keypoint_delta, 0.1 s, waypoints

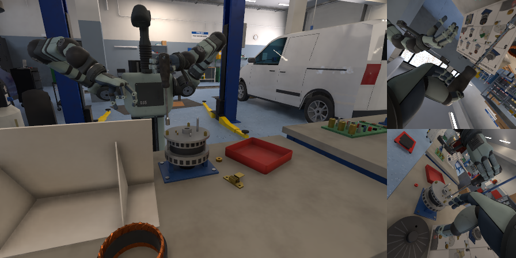R -236 141 660, 21 98 -3, 97 -21 -11, 57, tips 13 5 105, 20 75 106, 5 74 106, -8 34 55. L -92 23 633, 18 5 -98, 98 -6 17, 26, tips 12 -18 105, 17 -57 105, 4 -57 105, -11 -56 102. Base. Camera 384, 0 33 95, 100 -1 0

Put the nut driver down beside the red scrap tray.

R501500501502498498494501499i500500500m500500500r500500499 L498500500486500497516498502t501466487i500519493m500510496r500504499 B500500500
